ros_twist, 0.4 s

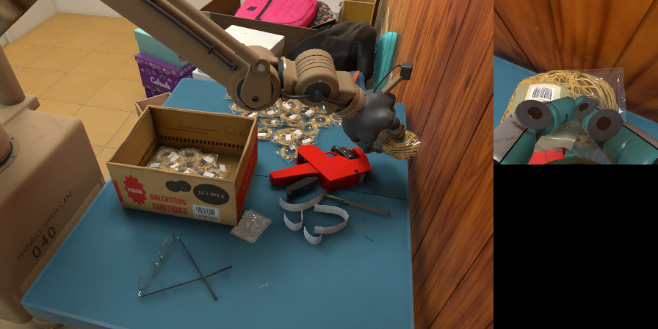R 823 232 162, 73 29 -62, 4 -92 -38, 8, tips 0 -9 116, 6 4 118, -24 14 118. Camera 703 -405 630, -20 71 -68, 97 25 -2

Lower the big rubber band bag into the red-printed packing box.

twist: {linear: {x: -0.145, y: -0.022, z: 0.086}, angular: {x: -0.22, y: 0.11, z: 0.56}}
gripper: {position: 0.000}
thumb: {thumb_x: 0.000, thumb_y: 0.000, thumb_z: 0.000}
index: {index_x: 0.000, index_y: 0.000, index_z: 0.000}
middle: {middle_x: 0.000, middle_y: 0.000, middle_z: 0.000}
